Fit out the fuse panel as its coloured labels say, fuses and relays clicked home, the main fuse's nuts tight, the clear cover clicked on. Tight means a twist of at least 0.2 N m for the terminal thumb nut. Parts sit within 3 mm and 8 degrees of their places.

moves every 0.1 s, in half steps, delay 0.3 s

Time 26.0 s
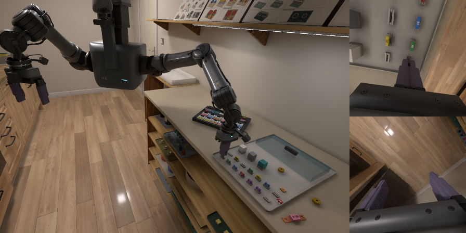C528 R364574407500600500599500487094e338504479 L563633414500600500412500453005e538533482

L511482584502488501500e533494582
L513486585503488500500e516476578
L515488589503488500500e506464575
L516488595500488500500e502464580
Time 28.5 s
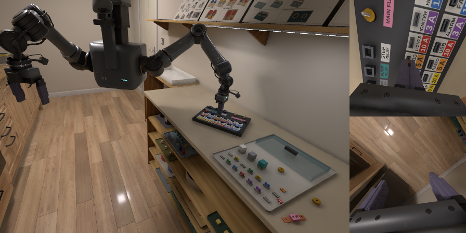C528 R365575407500600500599500487094e338504479 L578628508500600500445500417005e536514554

L498512499
L500512500
L499516502
L499518502
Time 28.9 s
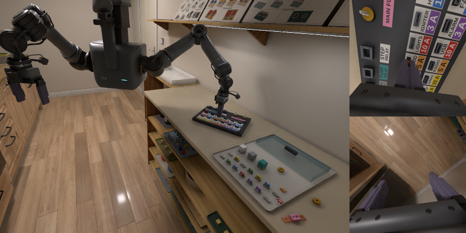C528 R365574407500600500599500487094e338504479 L578630508500600500446500416005e537515553

L499524502
L500524500
hold
hold
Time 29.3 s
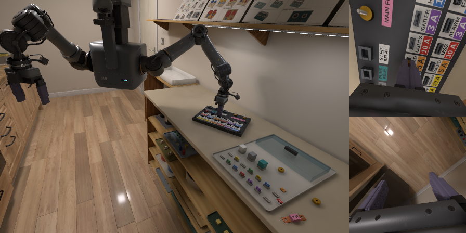C528 R365575407500600500599500487094e338504479 L578632508499600500446499416005e537516553

L500508500
L500502500500500500518
L500500500
hold
hold
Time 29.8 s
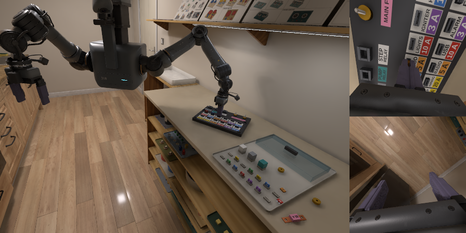C528 R365575407500600500599500487094e338504479 L578632508499600500446499416005e537516553

hold
hold
L500498500
L500486500
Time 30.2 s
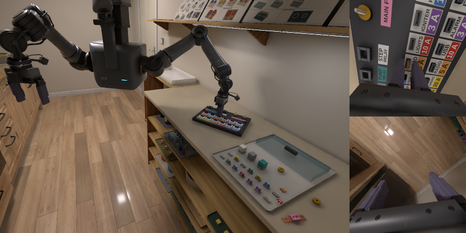C528 R365574407500600500599500487094e338504479 L578632508499600500446499416023e537516553

L501472496
L502468472500504497500e496492499
L501474444496508495500
L499480418495510494500
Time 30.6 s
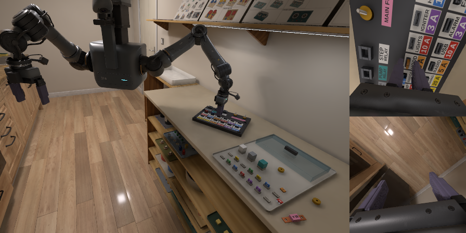C528 R365574407500600500599500487094e338504479 L578629508500600500446499416023e536514553

L500486404494510491500
L501490395494512491500
L501494395493512493500
L501494395491512491500
